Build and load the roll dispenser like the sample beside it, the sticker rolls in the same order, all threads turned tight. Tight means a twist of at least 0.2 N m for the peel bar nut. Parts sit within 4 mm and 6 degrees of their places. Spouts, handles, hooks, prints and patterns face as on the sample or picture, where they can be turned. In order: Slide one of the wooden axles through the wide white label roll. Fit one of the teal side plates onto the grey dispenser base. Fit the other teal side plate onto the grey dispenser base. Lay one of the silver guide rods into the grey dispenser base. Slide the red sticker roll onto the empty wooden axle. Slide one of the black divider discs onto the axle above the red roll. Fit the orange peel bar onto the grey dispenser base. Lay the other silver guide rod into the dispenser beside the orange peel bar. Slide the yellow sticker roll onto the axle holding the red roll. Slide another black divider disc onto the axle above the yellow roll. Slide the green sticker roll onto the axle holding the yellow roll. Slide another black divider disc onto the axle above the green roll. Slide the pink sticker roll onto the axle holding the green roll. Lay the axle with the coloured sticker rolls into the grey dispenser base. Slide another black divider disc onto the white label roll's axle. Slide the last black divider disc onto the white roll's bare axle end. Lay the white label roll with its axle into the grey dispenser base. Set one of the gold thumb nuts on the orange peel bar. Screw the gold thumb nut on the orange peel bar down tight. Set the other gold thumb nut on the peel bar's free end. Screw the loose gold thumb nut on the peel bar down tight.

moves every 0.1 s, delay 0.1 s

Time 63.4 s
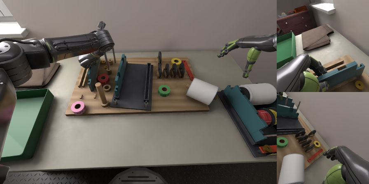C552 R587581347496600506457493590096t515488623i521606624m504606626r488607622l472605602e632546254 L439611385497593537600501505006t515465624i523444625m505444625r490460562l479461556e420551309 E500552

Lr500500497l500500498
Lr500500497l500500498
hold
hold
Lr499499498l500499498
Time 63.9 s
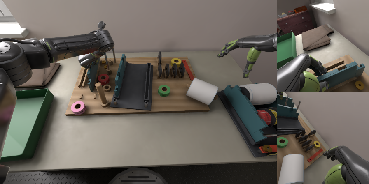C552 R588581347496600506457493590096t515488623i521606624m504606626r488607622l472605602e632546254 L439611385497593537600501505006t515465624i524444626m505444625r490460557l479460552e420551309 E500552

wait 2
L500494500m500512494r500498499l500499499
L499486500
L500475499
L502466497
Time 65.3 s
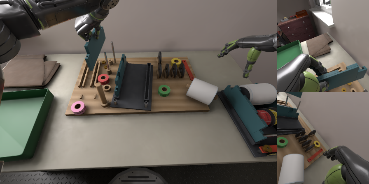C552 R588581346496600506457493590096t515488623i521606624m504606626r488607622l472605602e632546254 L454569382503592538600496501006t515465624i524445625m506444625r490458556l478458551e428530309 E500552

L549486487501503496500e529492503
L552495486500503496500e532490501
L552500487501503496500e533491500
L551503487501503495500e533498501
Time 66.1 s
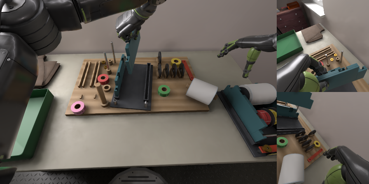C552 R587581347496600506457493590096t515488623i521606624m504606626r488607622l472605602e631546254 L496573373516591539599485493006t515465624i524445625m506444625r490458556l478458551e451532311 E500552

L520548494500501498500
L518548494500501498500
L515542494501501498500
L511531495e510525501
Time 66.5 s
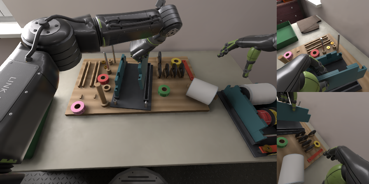C552 R587580347496600506457493590096t515488623i521606624m504606626r488607622l472605602e631546254 L505592371519590539598483492006t515465624i524445626m506444625r490457556l478458551e455541312 E500552

L505517497500501499500e507518501
L501506498
hold
hold
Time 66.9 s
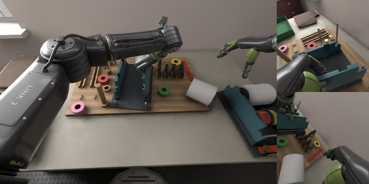C552 R587581346496600506456493590096t515488623i521606624m504606626r488607622l472605602e631546254 L508602370521590539598482490006t515465624i524445626m506444625r490457556l478458551e457550313 E500552

hold
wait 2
L499497499
hold
hold
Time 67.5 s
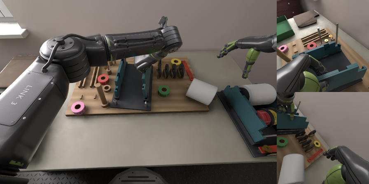C552 R587581347496600506457493590096t515488623i521606624m504606626r488607622l472605602e631546254 L508602370521590539598482490006t515465624i524445626m506443625r490457556l478458551e457549313 E500552

L499498499
hold
L499498499500499500500
L499499499500496500500
L498500498500494499500
L498499498500495499500
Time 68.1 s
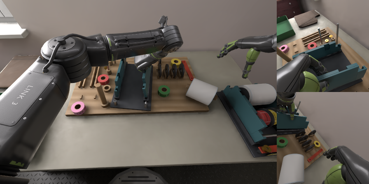C552 R587581347496600506457493590096t515488623i521606624m504606626r488607622l472605602e631546254 L508602370520590539598482493006t515465624i524445626m506443625r490457556l478458551e458550312 E500552

hold
hold
hold
L498499499
L498501499t506473489m499513494
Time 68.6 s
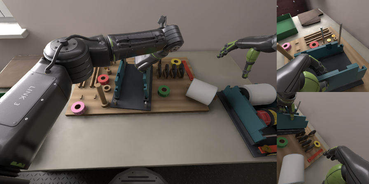C552 R587581347496600506457493590096t515488623i521606624m504606626r488607622l472605602e631546254 L508602370519590540598481497006t515465624i524445626m506443625r490457556l478458551e459550312 E500552

L499504498
L499505498
L499504498
L499501497500500500500
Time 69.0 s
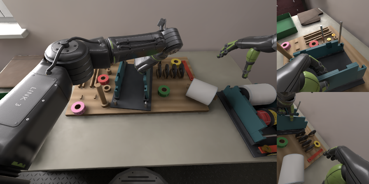C552 R587581347496600506457493590096t515488623i521606624m504606626r488607622l472605602e631546254 L508605370519590540598481497006t516465624i525445626m507444625r490457556l478458551e459551312 E500552

L498499496
L498499497499500500500
L499500499498500500500
L499501500498500500500
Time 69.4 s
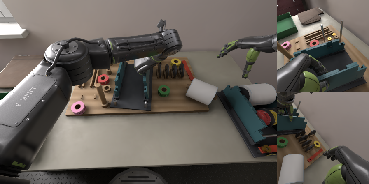C552 R587581347496600506457493590096t515488623i521606624m504606626r488607622l472605602e631546254 L508606369518590538598481497006t516465624i525445626m507444625r490457556l478458551e459552312 E500552

L499502500498500500500
hold
L497499499
L496499500500500500500
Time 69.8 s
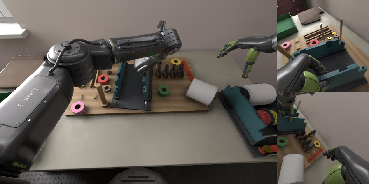C552 R587581346496600506457493590096t515488623i521606624m504606626r488607622l472605602e631546254 L507607369518591537598481497006t516465624i525445626m507444625r490457556l478458551e459552312 E500552

hold
L497499500
L498499500500500501500
L502499499501500505500
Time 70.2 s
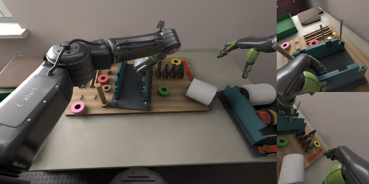C552 R587581347496600506457493590096t515488623i521606624m504606626r488607622l472605602e631546254 L507607370518591536598482497006t516466624i525445626m507444625r490457556l478458551e459553312 E500552

L507499498501500510500
L510499498501500512500e536507490
L510499498502500512500
L505499498
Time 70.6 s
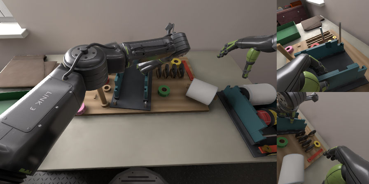C552 R587581347496600506457493590096t515488623i521606624m504606626r488607622l472605602e631546254 L510607369502593537600498497006t516466624i525445626m507444625r490457556l478458551e472554309 E500552

L501497498501500502500
hold
Lt505473488i496513495m498513493
hold
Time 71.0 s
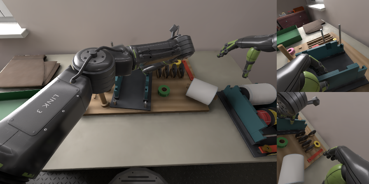C552 R587581347496600506457493590096t515488623i521606624m504606626r488607622l472605602e631546254 L510607369501592538600501497006t516466624i524445626m507444625r490457556l478458551e473554308 E500552

L500501499
L500504499
L499505498
L499505498
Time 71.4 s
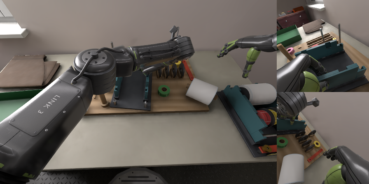C552 R587581347496600506457493590096t515488623i521606624m504606626r488607622l472605602e631546254 L510608370501592538600501497006t515465624i523444626m506443626r490457556l478458551e474555308 E500552

hold
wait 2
L499499499t503486495i499507497m500507496
Lt501500500i500501500m500501500
Lt500502500i500498500m500498500
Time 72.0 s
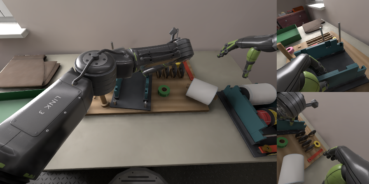C552 R587581347496600506457493590096t515488623i521606624m504606626r488607622l472605602e631546254 L510609370501592538600501497006t515465624i523444626m506443625r490457556l478458551e474556308 E500552

Lt500504500i500496500m500496500
Lt500509499i501487499m500489499r500501502l500501501
Lt500509500i500487499m500489499r500500504l500502505
Lt500505501i500492500m500493500r500501504l500501504
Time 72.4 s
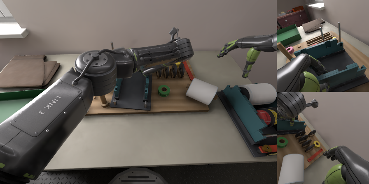C552 R587581347496600506457493590096t515488623i521606624m504606626r488607622l472605602e631546254 L511610370501592538600500497021t515472624i524436626m506435625r490458557l478459551e474556308 E500552

Li500498500r500502506l500501503
Li500501500r500502505l501501504
Lm500501500r500501504l501501504
L499496499l501500504
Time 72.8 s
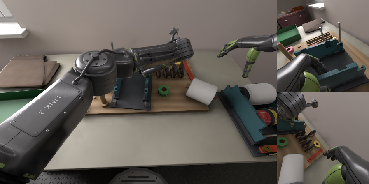C552 R587581347496600506457493590096t515488623i521606624m504606626r488607622l472605602e631546254 L511609370501592538600500497029t515475625i524431625m506431625r490460564l479461557e474556308 E500552

L499491499r499500503l500500502
L499484498r500500502
L498478498r500500501
L498477499
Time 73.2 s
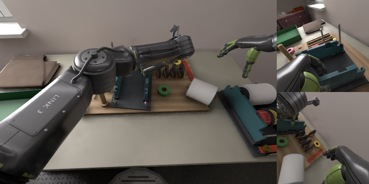C552 R587581347496600506457493590096t515488623i521606624m504606626r488607622l472605602e631546254 L511605369501592538600500497029t515475625i523431625m506432625r490460567l479461560e473553308 E500552

L499481499
L499488499
L499494499
hold
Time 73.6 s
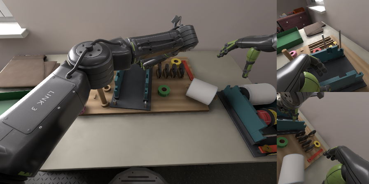C552 R587581347496600506457493590096t515488623i521606624m504606626r488607622l472605602e631546254 L510599370501592538600500497029t515475625i523431625m506432625r490460566l479461560e473550309 E500552

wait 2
Li500498501
Lt500508501i499489502m500507496
Lt500521501i496478502m499522477
Lt501531499i496470498m500523461
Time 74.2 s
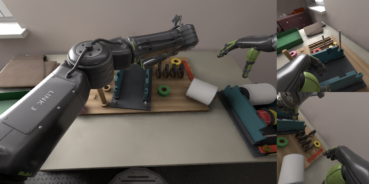C552 R587581347496600506457493590096t515488623i521606624m504606626r488607622l472605602e631546254 L510598370501592538600500497034t515479626i523424627m506436622r490460566l479461560e473550309 E500552

Lt501529497i495475496m500513460
Li495485496
Lt500508498m501501489
Lm500501494
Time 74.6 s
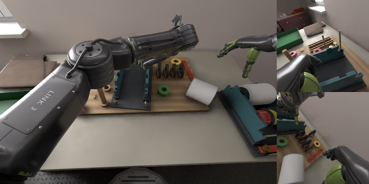C552 R587581347496600506457493590096t515488623i521606624m504606626r488607622l472605602e631546254 L510598370501592538600500497069t515510624i517396624m506455580r490460566l479461560e473550309 E500552

hold
hold
hold
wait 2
L489494502503504499500t500485501i500517500
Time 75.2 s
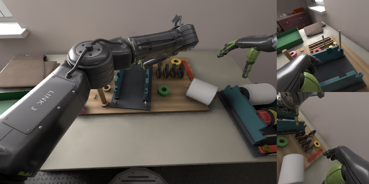C552 R587581347496600506457493590096t515488623i521606624m504606626r488607622l472605602e631546254 L510598370501592538600500497072t515512623i516395624m506456574r490460566l479461560e473550309 E500552

L480488504506509497500t500483500i500518497
L471484506508512495500t500485497i500516493
L468482507509514494500t500490491i501513484
L467482507509514494500t501489484i501511487
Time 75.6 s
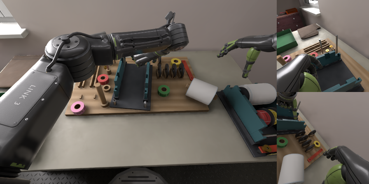C552 R587581347496600506457493590096t515488623i521606624m504606626r488607622l472605602e631546254 L502593372511588546599497483044t515494622i516415619m506456574r490460566l479461560e450547313 E500552

L468483507509514494500t501490486i501510491
L468485507510515494500t501489491i501510498
L468488508510515494500t500489497i500505500
L467491508510515494500t500495499i500505500e446499486
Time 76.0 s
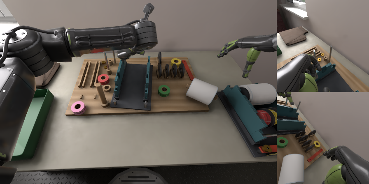C552 R587581347496600506457493590096t515488623i521606624m504606626r488607622l472605602e631546254 L489586376530579554592492461023t517481607i517429608m506456574r490460566l479461560e425545311 E500552

L467495508510515494500i500503500
L468498508510514495500t500501500
L468501508509514495500t500499500
L468504509509515494500t500496500
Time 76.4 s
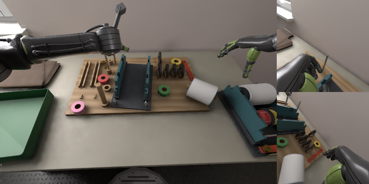C552 R587581347496600506457493590096t515488623i521606624m504606626r488607622l472605602e632546254 L476585380547568556580493441018t517477607i517433608m506456574r490460566l479461560e404548302 E500552

L468505509510515494500t500499500e460513471
Re500502501 L468507509510515494500t501498499i501504499m500500499r500500499l500500499e466513472
L469508509510514494500t501498500i500501500m500500501l501500500e471515473
L471508508509513494500t500497499i500503499m501500500e478513477
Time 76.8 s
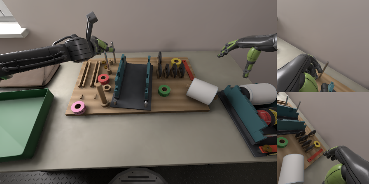C552 R588580347496600506457492590096t515488623i521606624m504606626r488607622l472605602e632547254 L465586384563557553567496426015t517475606i517433608m506456574r490460566l479461560e392552293 E500552

L475507506508511495500t500498500i500499500m500500501e484510482
L485504503505507497500i500499500
hold
hold
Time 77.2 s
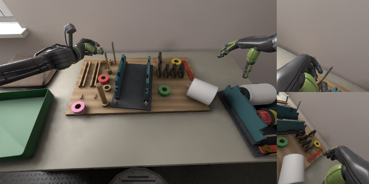C552 R588581347496600506457493590096t515488623i521606624m504606626r488607622l472605602e632547254 L455590386574547548554500416012t517472606i518434607m506456574r490460566l479461559e385557285 E500552

hold
hold
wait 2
L500499499
hold
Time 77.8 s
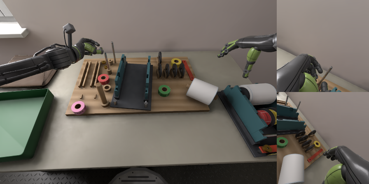C552 R588581347496600506457493590096t515488623i521606624m504606626r488607622l472605602e632547254 L456589387574547548554501416012t517472606i518434608m506456574r490460566l479461559e385557285 E500552

hold
hold
L501509500
L503519501
L504527501
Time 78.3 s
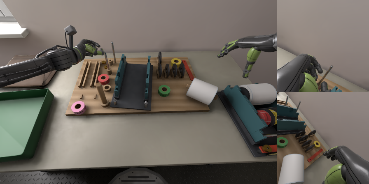C552 R588581347496600506457493590096t515488623i521606624m504606626r488607622l472605602e632547254 L456592387574547547554500416012t517472606i518434608m506456574r490460566l479461559e385558286 E500552

L504531502
L503531502
L503528501e508516504
L503525501e508513504
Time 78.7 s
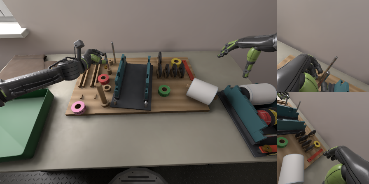C552 R588581347496600506457493590096t515488623i521606624m504606626r488607622l472605602e632547254 L458606388574547547554500416012t517472606i518434608m506456574r490460566l479461559e388567287 E500552

L503522501499500500500e508519501
L502518501
L501514500
L501506499
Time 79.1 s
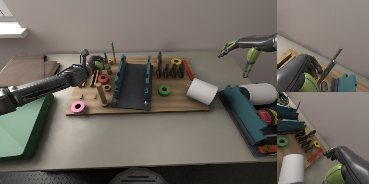C552 R588581347496600506457493590096t515488623i521606624m504606626r488607622l472605602e632547254 L459615389574548547553500415012t517472606i518434608m506456574r490460566l479461559e391574287 E500552

L500501499
hold
hold
Lt500495500i500505500
hold
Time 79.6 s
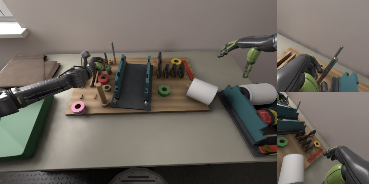C552 R588581347496600506457493590096t515488623i521606624m504606626r488607622l472605602e632547254 L460616389574548547554500416011t517471606i518434608m506456574r490460566l479461559e392576287 E500552

hold
Li500505500
Li500505500
Lt500503500i501505500
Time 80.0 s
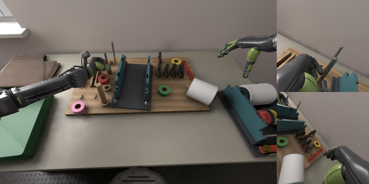C552 R588581347496600506457493590096t515488623i521606624m504606626r488607622l472605602e632547254 L460616389574548547554500416003t517467606i518440608m506457574r490460566l479461559e392576287 E500552

L499499499t500504500i501505500
Li501505500
Lt501500500i500501499
Lt500496499i500502498m500500499l500500499
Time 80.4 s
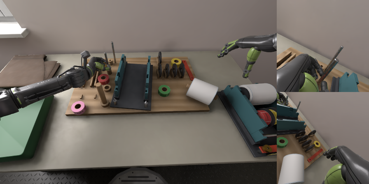C552 R588581347496600506457493590096t515488623i521606624m504606626r488607622l472605602e632547254 L459616389574548547554500416005t517470606i519444608m506457574r490460566l479461559e392576287 E500552

Lt501493498i501504497m500500497r500500497l500500498
Lt500492497i501506496l500500497
Lm500500497r500500497
Lt500494498i501507497m500500497r500500497l501499497
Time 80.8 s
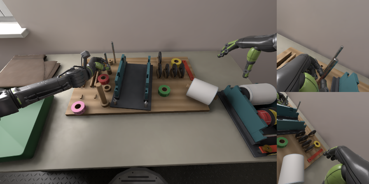C552 R588581347496600506457493590096t515488623i521606624m504606626r488607622l472605602e632547254 L459616389574548547554500416000t518466605i519445607m506456571r490460563l479461557e392576287 E500552

Lt501494498m500500497r500500497
Lm500500497r500500497l501499498
Li501508496m500500497r500500497l500500498
Lm500500497l500500498
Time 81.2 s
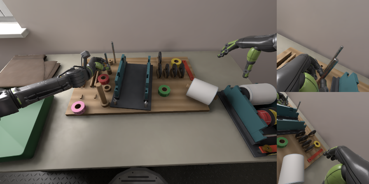C552 R588581347496600506457493590096t515488623i521606624m504606626r488607622l472605602e632547254 L459616389574548547553500416000t518465605i519445608m506456567r490460559l479460554e392576287 E500552

hold
Lm500500497r499499498l500499498
L499495499
L499488499
L499481499m500499499r500499499l500499499
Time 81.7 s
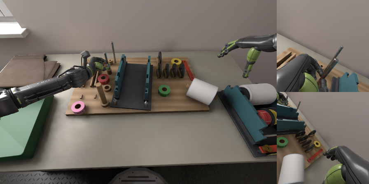C552 R588581347496600506457493590096t515488623i521606624m504606626r488607622l472605602e632547254 L459615389574548547554500416000t518465606i519445608m506456564r490459557l479459551e391575287 E500552

L499479499
L501475500500500502500
L505471501499501506500r500498499
L510467503499503511500
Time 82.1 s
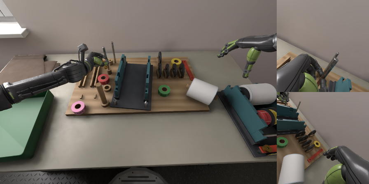C552 R588581347496600506457493590096t515488623i521606624m504606626r488607622l472605602e632547254 L460606389573549547553501415000t518465606i519446608m506455563r490458556l478458551e390567289 E500552

L514467505498504515500
L516470505497505517500e515457519
L515475504497505518500
L515481504498505518500
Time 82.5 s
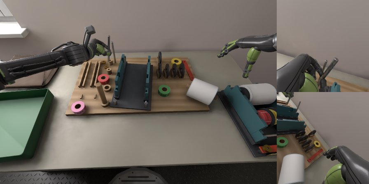C552 R588581347496600506457493590096t515488623i521606624m504606626r488607622l472605602e632547254 L465594391565564541548508413000t518465606i519446608m506455563r490457556l478458551e394554295 E500552

L515487505498505518500
L516492505497505518500
L516495505497504518500
L516497504498504518500
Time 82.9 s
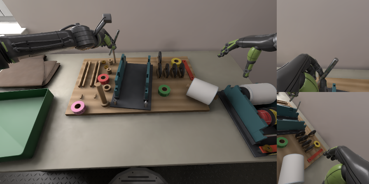C552 R588580347496600506457493590096t515488623i521606624m504606626r488607622l472605602e632547254 L472589393546583533537517408000t518465606i519446608m506455563r490457556l478458551e406540303 E500552

L516497504498505518500e531483513
L516497504498505518500
L516497505498505518500
L516499504497504518500
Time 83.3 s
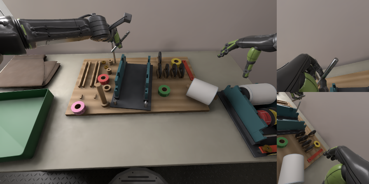C552 R587581347496600506457493590096t515488623i521606624m504606626r488607622l472605602e632547254 L478589395526592528526521406000t518465606i519446608m506455563r490457556l478458551e416536306 E500552

L516498504498504518500
L517500504498505517500
L516504504498505517500
L516511504498504518500
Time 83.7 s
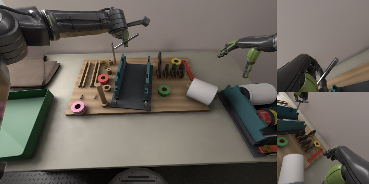C552 R587581346496600506457493590096t515488623i521606624m504606626r488607622l472605602e632547254 L485590398500597523512523403000t518465606i519446608m506455563r490457556l478458551e434534311 E500552

L516517504498504518500e543510505
L517526504498505518500
L517534504498505518500e543534502
L515536503498504516500e538543499
